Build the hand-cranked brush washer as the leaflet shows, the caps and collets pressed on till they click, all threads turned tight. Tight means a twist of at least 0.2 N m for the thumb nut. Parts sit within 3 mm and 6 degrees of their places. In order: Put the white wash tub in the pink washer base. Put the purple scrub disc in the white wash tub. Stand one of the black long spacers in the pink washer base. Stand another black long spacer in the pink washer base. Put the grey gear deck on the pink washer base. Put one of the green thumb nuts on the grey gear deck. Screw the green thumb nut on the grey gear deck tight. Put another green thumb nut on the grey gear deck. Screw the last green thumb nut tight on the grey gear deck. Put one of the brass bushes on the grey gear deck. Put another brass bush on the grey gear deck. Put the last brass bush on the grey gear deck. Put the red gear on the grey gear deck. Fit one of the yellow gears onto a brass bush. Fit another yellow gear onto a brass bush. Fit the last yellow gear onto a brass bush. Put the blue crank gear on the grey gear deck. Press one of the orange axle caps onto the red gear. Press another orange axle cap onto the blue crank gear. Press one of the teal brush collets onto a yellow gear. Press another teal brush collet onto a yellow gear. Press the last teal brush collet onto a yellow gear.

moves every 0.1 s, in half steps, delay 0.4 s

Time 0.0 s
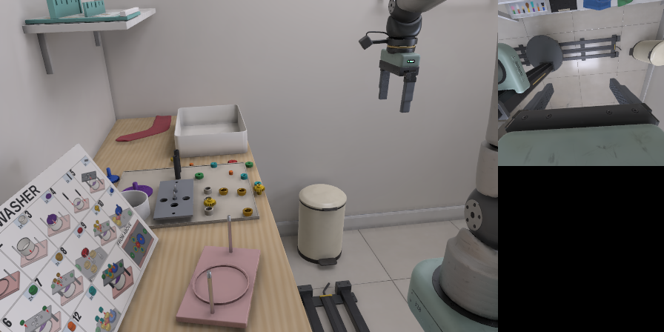C525 R587572488500600500489500599110e596493400

hold
B500498500
B500492500
B500484500
B500475500
B500468500
B500461499
B501454499
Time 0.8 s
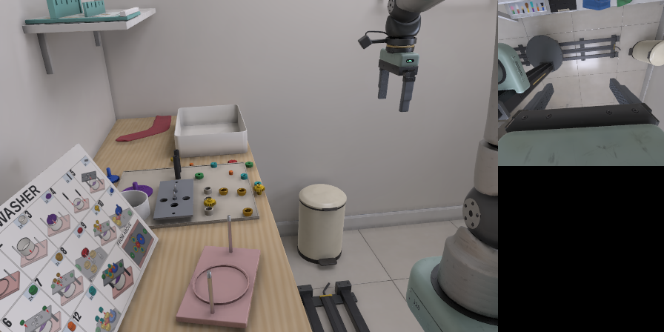C525 R586572490500600500489500599110e596493401

B501449500
B500444500
B500440499
B500436499
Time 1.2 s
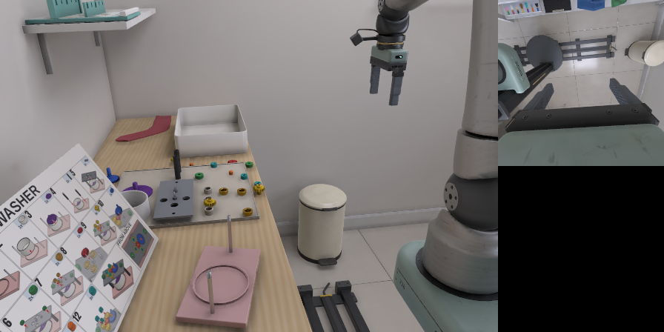C525 R585572505500600500489500599110e594493415

B501433499
B501432499
B500432499
B501432500
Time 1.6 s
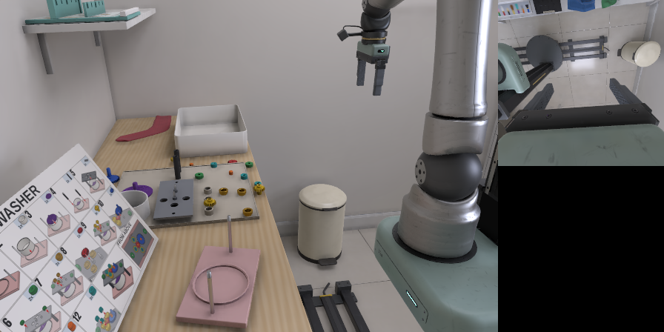C525 R582572531500600500489500599110e591493439

B501433500
B500435499
B501438499
B501443500
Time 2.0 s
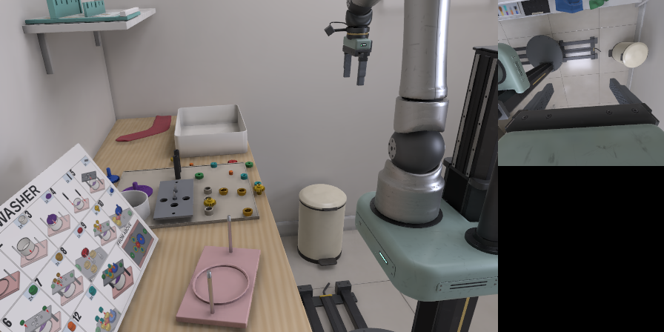C525 R579572561500600500489500599110e588493470

B500447500
B501453499
B501458499
B500465500
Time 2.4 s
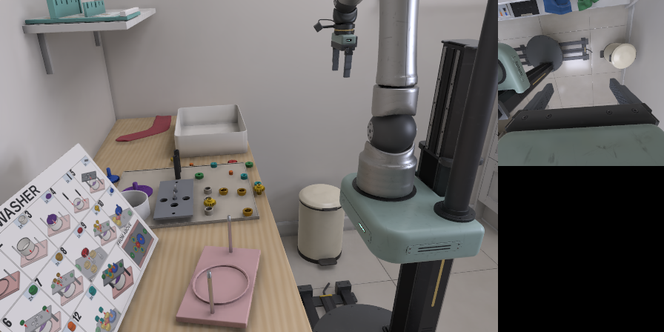C525 R575572590500600500489500599110e584493499

B500473500
B501481500
B501488500
hold
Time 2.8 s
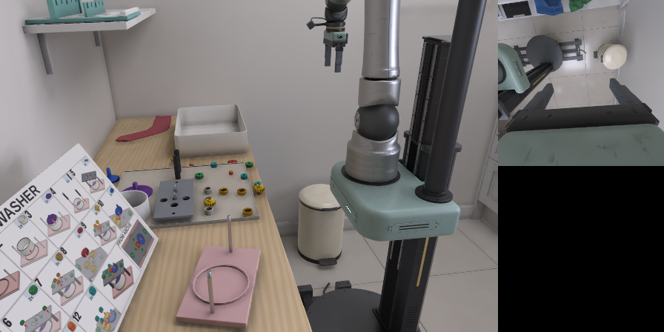C525 R573572610500600500490500599110e582493520

hold
hold
hold
hold
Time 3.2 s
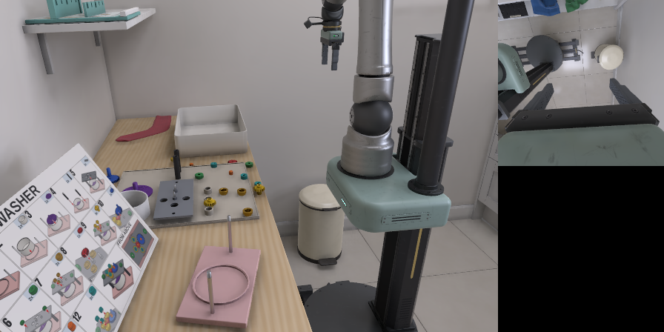C525 R572572618500600500490500599110e580493530

R497498497
R481494485
R462490470500500500460
R442498454500500500460
R429510444500500500460
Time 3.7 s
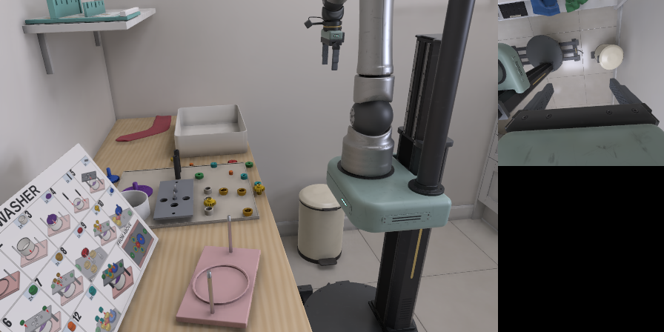C525 R572572617500600500490500599110e580493530

R422518437500500500460
R420522436500500500473
R419522435
R419522435
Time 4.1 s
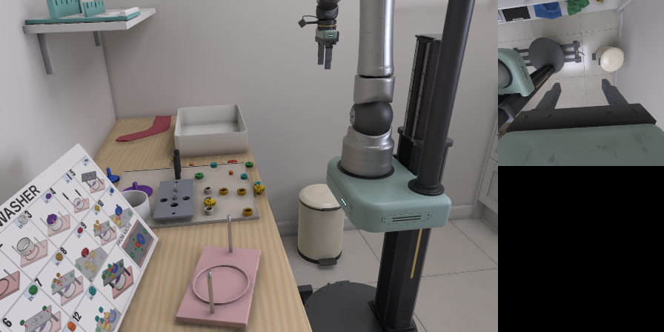C525 R564571611500600500490500599070e579492524

R420522436
R420522436
R419522438
R417522436499498501500
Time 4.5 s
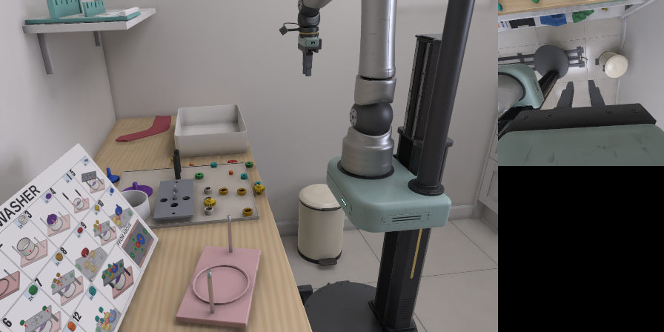C525 R546575597501600501490499599028e578491517

R419524435
R420524436
R420522436
R417520436
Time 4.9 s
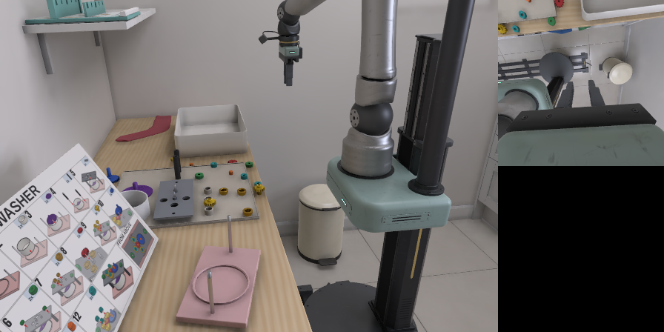C525 R527580583501600501490499599028e577491514

R417522436
R419524438
R420522436e463510542
R420522436
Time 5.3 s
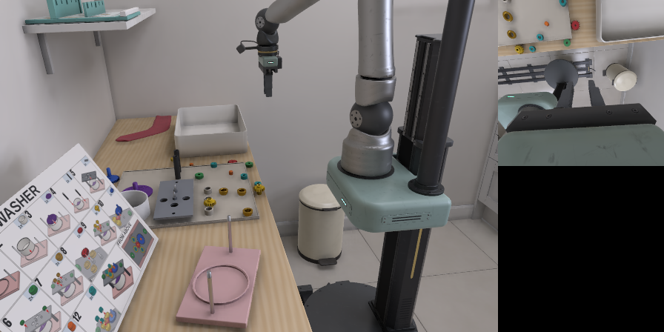C525 R509585569500600500489500599028e574491517

R419522438
R419522435
R419522435
R419524438
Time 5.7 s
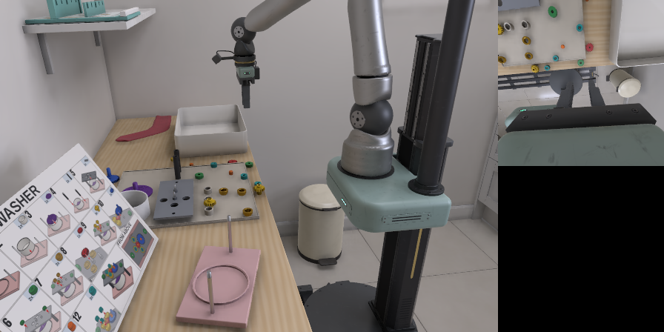C525 R490590554500600500489500599028e567493525

R419524438
R419522435
R419522435500498500500
R419524438
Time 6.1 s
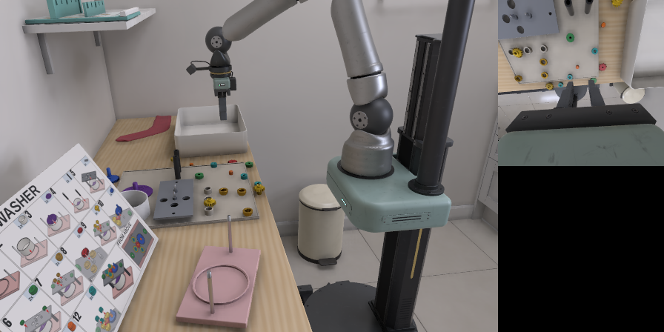C525 R472595540500600500489500599028e553498533

R419522438
R419522435
R419524435
R420522436e427562476
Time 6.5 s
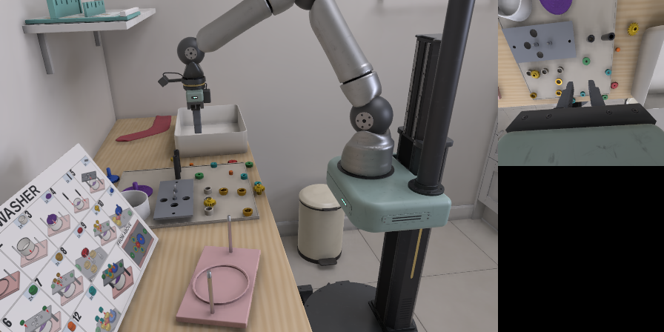C525 R454601526501600500488500599028e536506535

R419522438
R419524438
R421526435
R427530443
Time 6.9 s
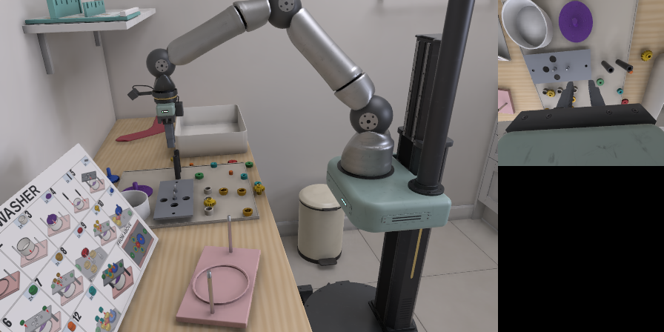C525 R435606512501600500488500599028e518517531

R446540458
R467546474
R483540489
R494530497
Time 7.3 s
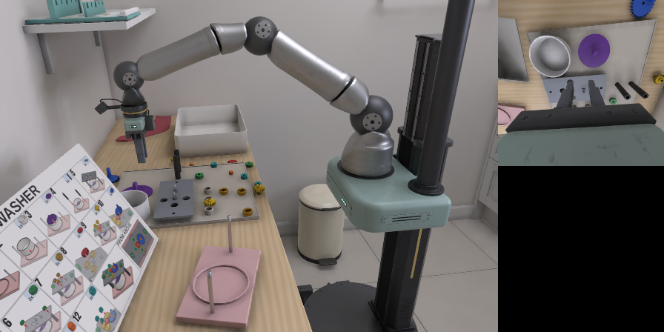C525 R417611498501600500488500599028e502534522

R500516500
R501504501
hold
hold
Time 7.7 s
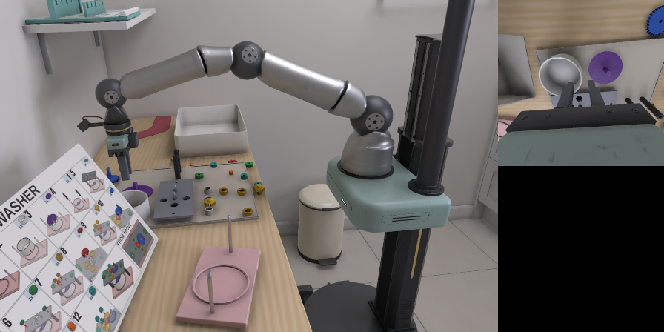C525 R409620491501600500488500599028e494547515

R501512501
R503524500
R504532501
R503532503
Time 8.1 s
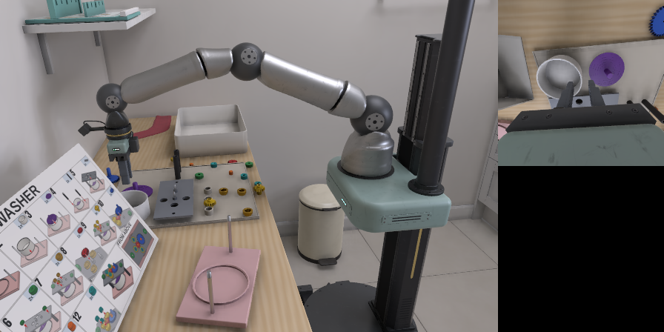C525 R409622491500600500488500599028e494547515

R503532503
R501532501
R500530500
R500526500
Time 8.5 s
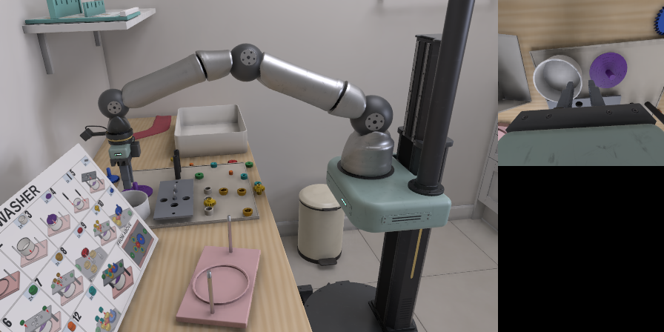C525 R409627491500600500488500599028e494548516

R500514500
hold
hold
R500500500500500500472
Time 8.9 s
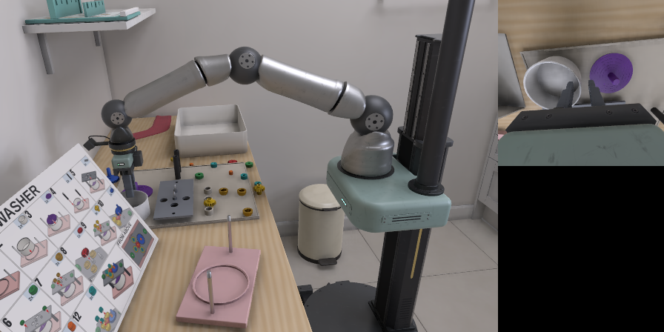C525 R410634492500600500488500599028e493550516

hold
hold
hold
hold
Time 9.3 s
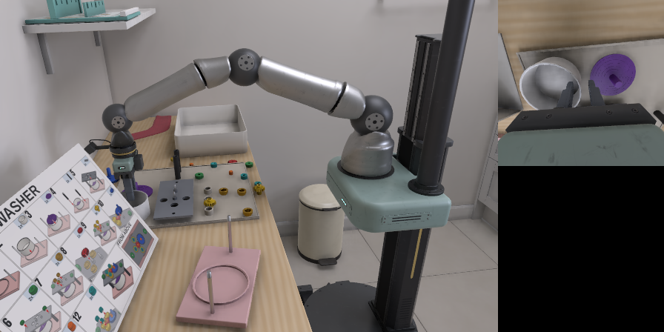C525 R410636492500600500488500599028e493551516

hold
R501472499
R503444500
R507420501e516464509
R510408501
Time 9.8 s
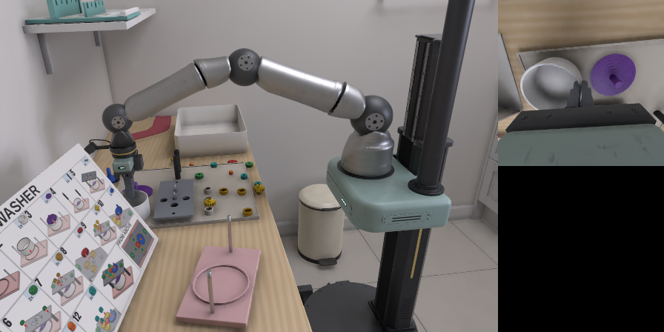C525 R410636492500600500488500599003e493551516

R511398502
R511394500
R511394502
R513394501
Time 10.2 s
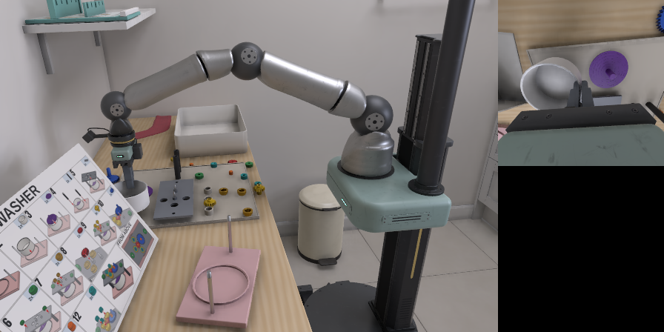C525 R410625492500600500488500599003e495546517

R514396500
R518398495
R530408479
R544424462
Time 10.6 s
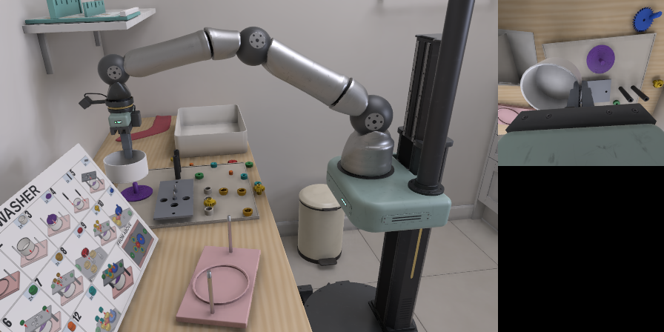C525 R413602492500600500488500599003e500536516

R558460442e539452496
R564498429
R565522424
R565530421
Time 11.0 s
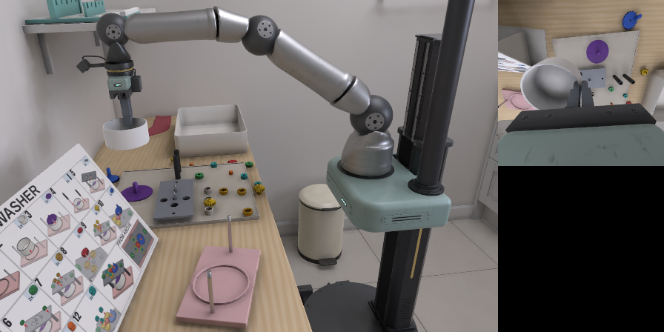C525 R418579490500600500488500599003e505529513

R564534423
R563536424
R565536424
R565534424
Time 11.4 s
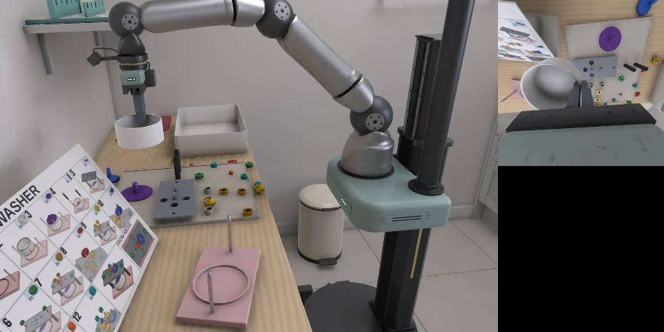C525 R431576475500600501488499599003e514519512

R564534423
R564536423e511494477
R563534424
R563536424
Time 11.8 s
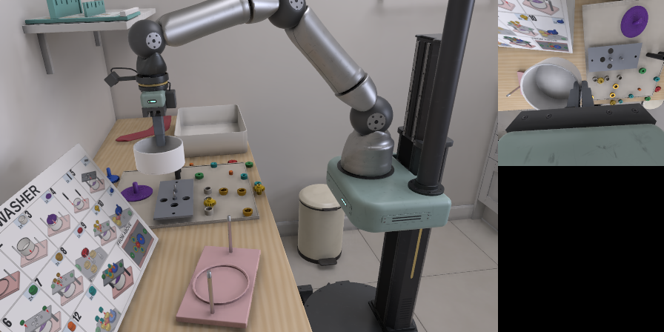C525 R445584458500600500488500599003e520513507

R564538423
R563544427
R555556436
R545570446
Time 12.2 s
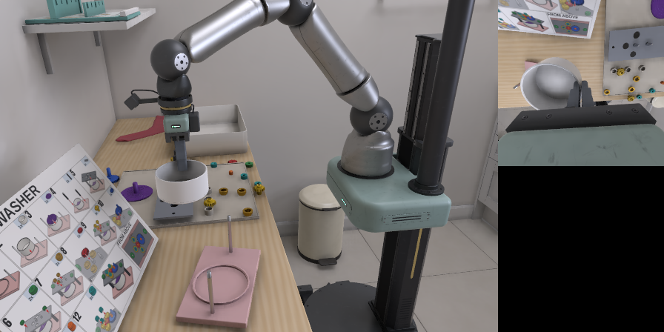C525 R459592441500600500488499599003e523511501

R530584465
R515592481e471532478
R504584493
R500570500
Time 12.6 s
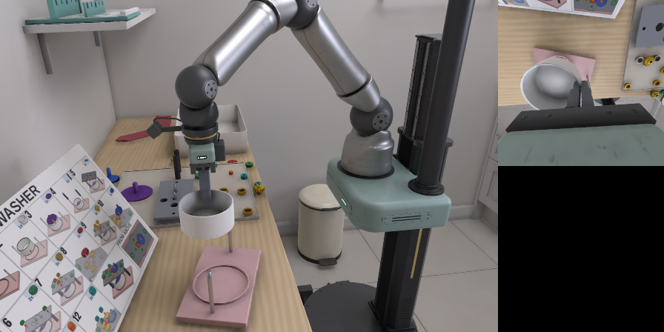C525 R473603424500600500488500599003e524513492

R501550501
R500532500
R500516500
hold
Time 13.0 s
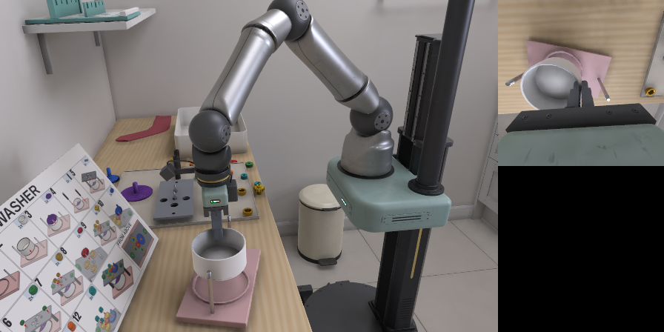C525 R477622419500600500488500599003e518519486

hold
hold
hold
R499502499
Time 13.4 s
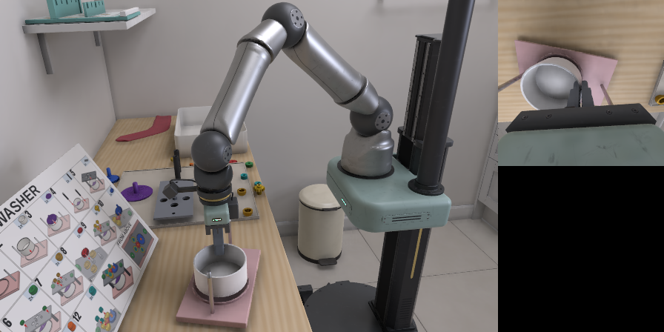C525 R477630419500600500488500599003e516522484

R499506499
R499510499
R500510500
R500510500
R501510499
hold
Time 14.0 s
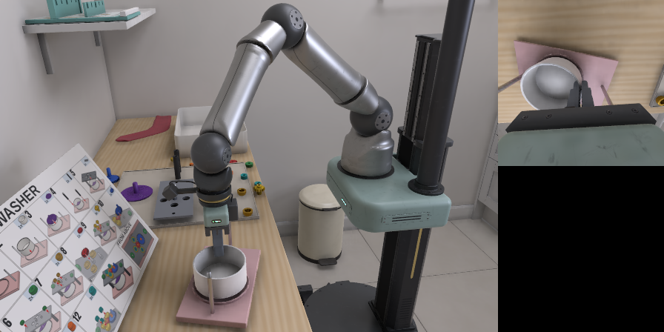C525 R477631419500600500488500599003e515523484

hold
hold
R499500501500500500514
hold
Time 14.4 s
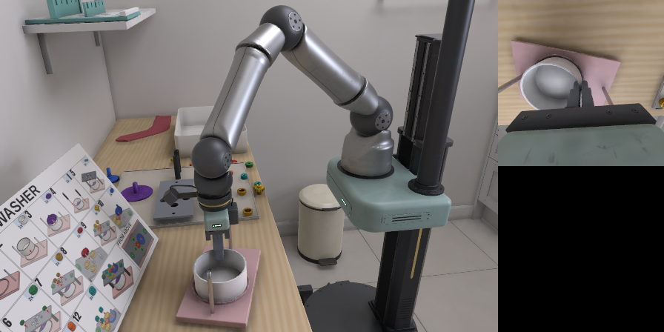C525 R477634419500600500488500599003e515524483

hold
hold
hold
hold
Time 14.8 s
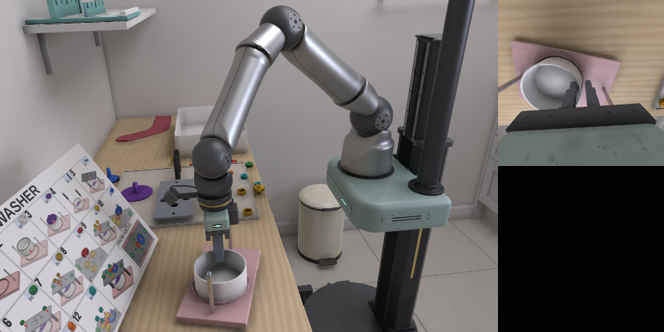C525 R477634419500600500488500599017e515524483

R500472500
R497446503500500500517
R482440522500498500500
R463452545500494500500
R447474568500494500500e490492551
R437494578500494500500
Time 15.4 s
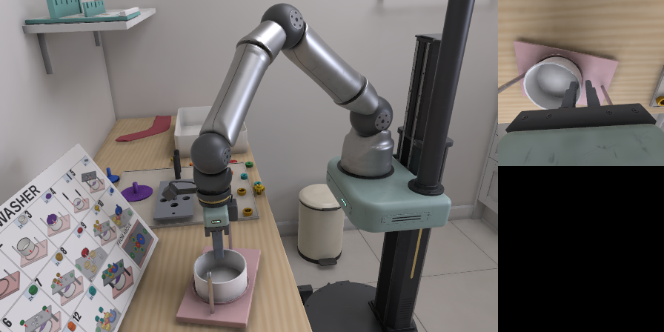C525 R477629419500600500488500599017e515523484

R432504584500492500500
R433506586500492500500
R435508584500494500500
R433508583500494500500
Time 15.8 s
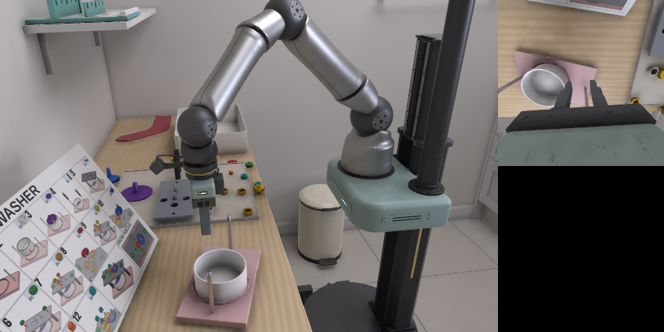C525 R468621431500600500484500599034e517519492

R432506584500492500500
R433508586500492500500
R435506584501494501500e477526545
R435506584501494501500
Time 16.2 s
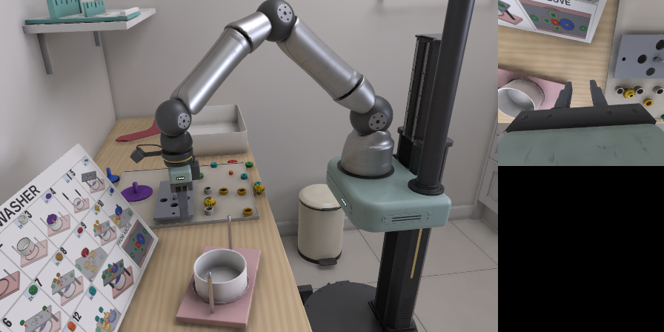C525 R453622450500600500479500598034e512521503

R432508584500492500500
R432508584500492500500
R433508586500494500500
R435506584500494500500
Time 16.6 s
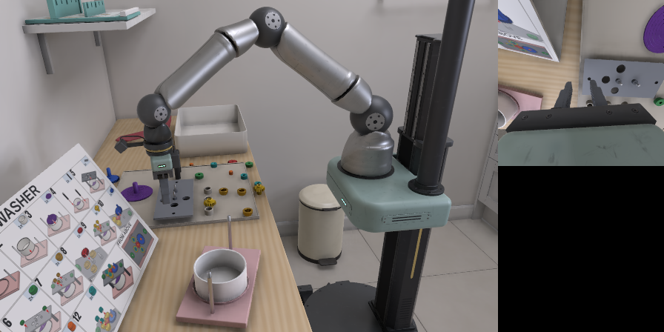C525 R438624469500600500473500596034e508526512

R435508581501492501500
R437510578501492501500
R447510568
R457512555499498501500
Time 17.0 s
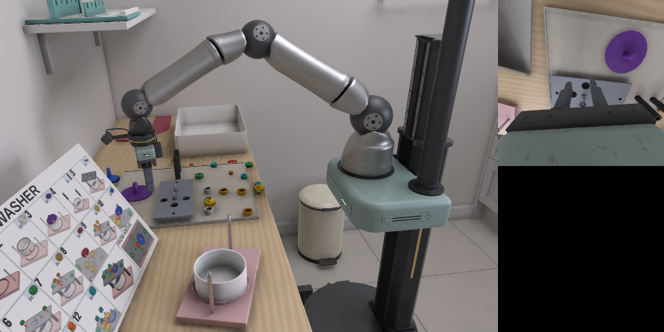C525 R424625488501600500468500595034e502534520

R469516536
R481516523
R492510509
hold
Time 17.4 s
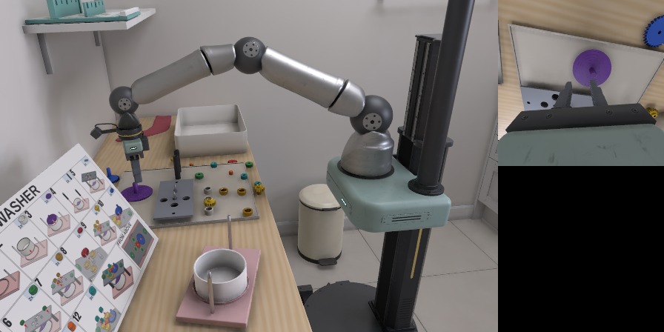C525 R411627505500600500464500593034e496545525

hold
hold
hold
hold
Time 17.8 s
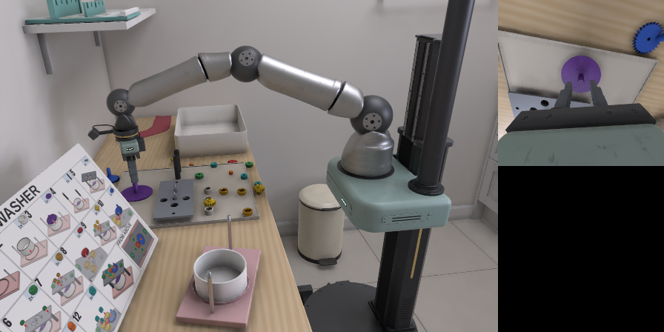C525 R407630509500600500463500593034e494551526

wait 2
R501510499
R501522499
R500530500
R500530500e493516504
R500526500e493516504
R499522501e494512500
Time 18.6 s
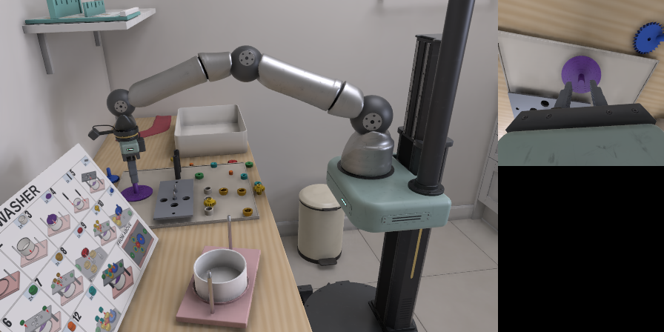C525 R408631509500600500463500593034e494551526

R500512500e496506502
R500504500
hold
R500500500501500499466
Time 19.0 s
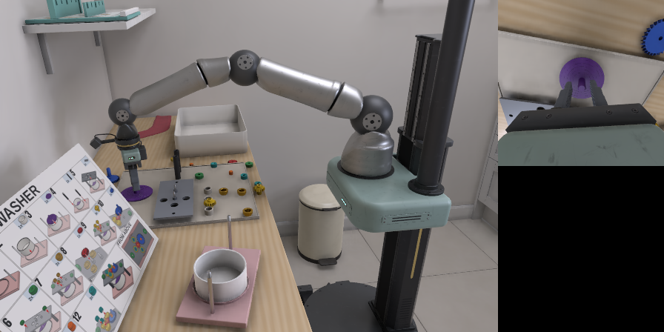C525 R408637509500600500463500593034e493554527

hold
R500500500
hold
hold
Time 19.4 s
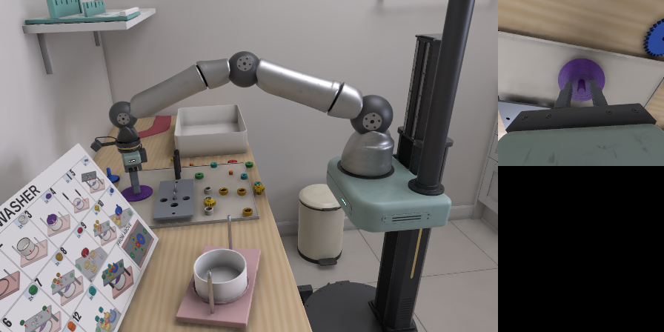C525 R407639509500600500463500593034e492555527

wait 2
R500474500
R501444496
R509426484500498500500
R520426470500496500500
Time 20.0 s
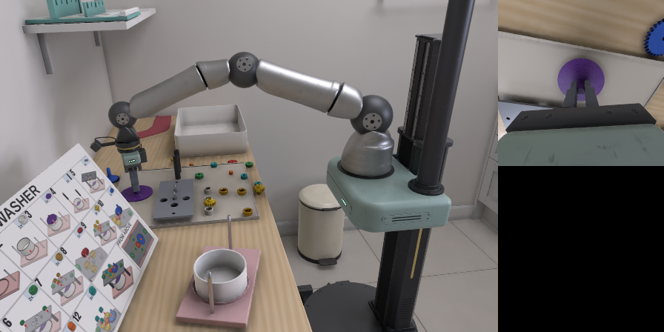C525 R407639509500600500463500593014e492555527

R538444448500494500500
R553466426500494500500
R560484416499494499500e526450484
R561490415499494499500e523460481
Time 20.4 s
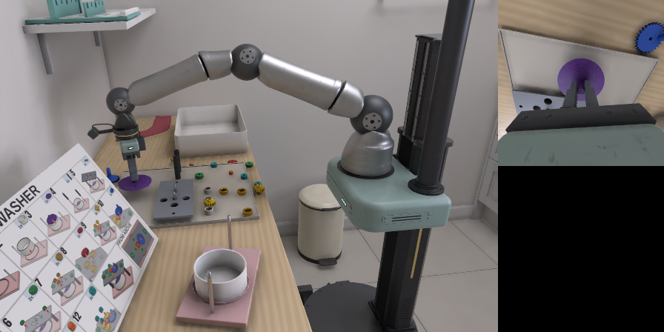C525 R409627506500600500463500593014e494549526

R561492415500494500500e522462477
R562492413500494500500
R561492415
R560492416499496499500
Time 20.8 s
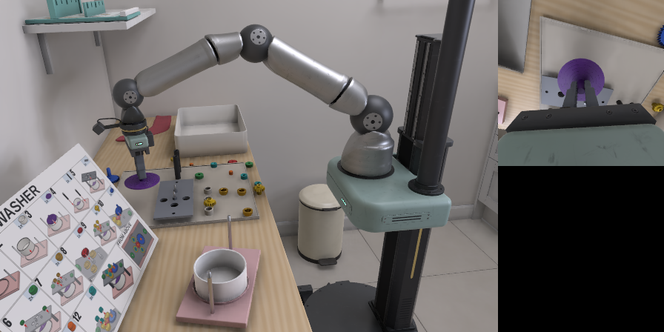C525 R420620490500600500458500591014e500537522

R561492415500494500500
R561494415500494500500
R559492413500494500500
R558492415500494500500e512490464
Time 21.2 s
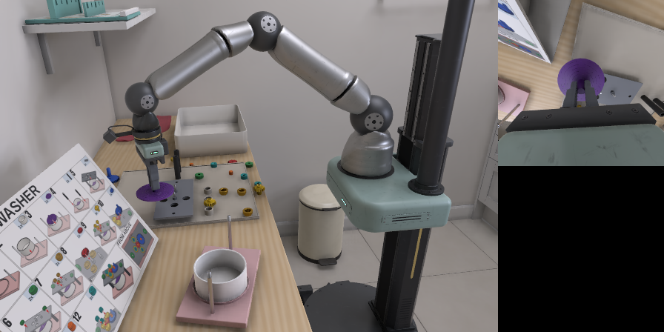C525 R434618470500600500455500589014e505528516

R560492416500494500500
R560494416499494499500
R561492415499494499500
R561492415
